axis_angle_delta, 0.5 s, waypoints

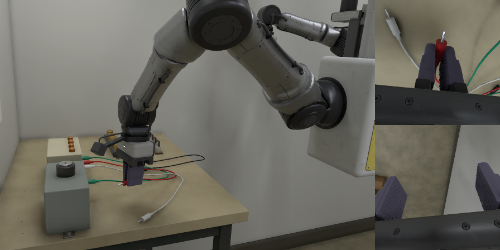R 504 59 358, 7 12 -99, 96 27 9, 94. L 148 622 77, -1 5 -100, 97 26 0, 11. Base. Camera -586 781 405, 90 -36 -24, -36 -93 5

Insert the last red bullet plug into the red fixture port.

right position: 0.0 0.0 0.0
left position: -4.3 5.0 -0.8; rotation: 0.03 0.00 -1.00 14.2; gripper: 0.0
